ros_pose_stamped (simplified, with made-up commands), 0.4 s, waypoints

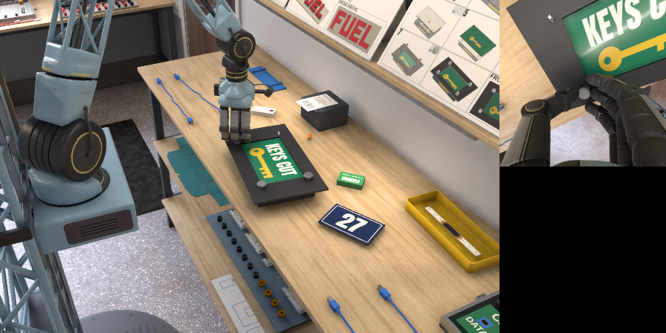R 532 209 80, 0 0 -100, -51 -86 0, 19, tips 0 -19 175, 30 15 177, 0 24 179, -30 16 177. Camera 99 -1019 869, 29 77 -57, 93 -37 -2
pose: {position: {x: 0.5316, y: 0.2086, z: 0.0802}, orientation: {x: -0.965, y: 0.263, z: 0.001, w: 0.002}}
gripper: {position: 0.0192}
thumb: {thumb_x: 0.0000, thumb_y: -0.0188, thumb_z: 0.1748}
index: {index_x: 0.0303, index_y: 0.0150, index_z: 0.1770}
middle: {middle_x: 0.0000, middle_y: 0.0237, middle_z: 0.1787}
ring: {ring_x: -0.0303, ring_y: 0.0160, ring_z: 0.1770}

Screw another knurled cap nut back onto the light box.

pose: {position: {x: 0.5306, y: 0.2085, z: 0.0790}, orientation: {x: -0.964, y: 0.265, z: 0.000, w: 0.001}}
gripper: {position: 0.0219}
thumb: {thumb_x: 0.0000, thumb_y: -0.0198, thumb_z: 0.1749}
index: {index_x: 0.0303, index_y: 0.0159, index_z: 0.1763}
middle: {middle_x: 0.0000, middle_y: 0.0251, middle_z: 0.1787}
ring: {ring_x: -0.0303, ring_y: 0.0170, ring_z: 0.1762}
